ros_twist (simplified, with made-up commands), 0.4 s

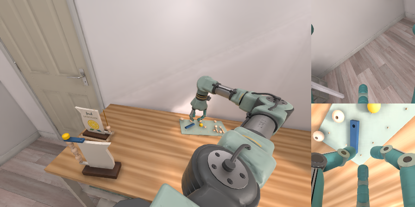R 188 -699 885, 4 -3 -100, -63 77 -5, 26, tips 0 -21 147, 18 10 147, -18 10 147. L 379 487 1234, 97 4 -25, 6 -100 4, 142, tips 0 82 147, 71 -41 147, -71 -41 147. Base. Head -56 33. Camera 71 -74 1372, 47 -70 -54, -83 -56 0

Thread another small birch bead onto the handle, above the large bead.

right_twist: {linear: {x: -0.118, y: -0.106, z: -0.092}, angular: {x: 0.05, y: 0.07, z: -0.17}}
right_gripper: {position: 0.026}
right_thumb: {thumb_x: 0.000, thumb_y: 0.000, thumb_z: 0.000}
right_index: {index_x: 0.000, index_y: 0.000, index_z: 0.000}
right_middle: {middle_x: 0.000, middle_y: 0.000, middle_z: 0.000}
left_twist: {linear: {x: 0.000, y: -0.001, z: 0.000}, angular: {x: 0.00, y: 0.00, z: 0.00}}
left_gripper: {position: 0.142}
left_thumb: {thumb_x: 0.000, thumb_y: 0.000, thumb_z: 0.000}
left_index: {index_x: 0.000, index_y: 0.000, index_z: 0.000}
left_middle: {middle_x: 0.000, middle_y: 0.000, middle_z: 0.000}
cmd_vel: {linear: {x: 0.000, y: 0.000}, angular: {z: 0.000}}
head: {pan: 0.00, tilt: 0.00}
